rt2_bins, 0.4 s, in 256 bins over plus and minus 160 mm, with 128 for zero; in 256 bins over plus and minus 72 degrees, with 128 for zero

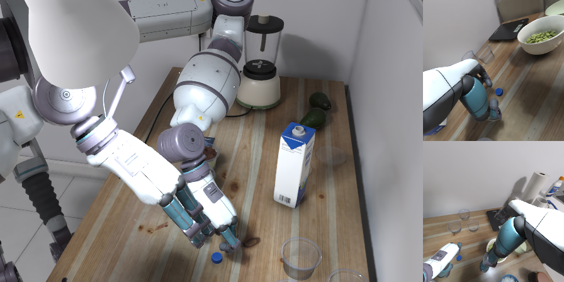R 670 224 313, -10 34 -94, 99 16 -5, 119, tips 21 -14 152, 30 130 154, 6 130 155. L 582 366 40, -1 0 -100, -97 -26 1, 22, tips 24 -29 133, 25 -88 135, 8 -54 92. Camera 1114 0 815, -67 45 -60, 56 83 0

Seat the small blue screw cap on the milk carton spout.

0 126 135 127 130 129 129 0 128 128 128 128 128 128 128 128 128 128 128 127 128 128 128 208 128 128 128 128 128 128 128 128 128
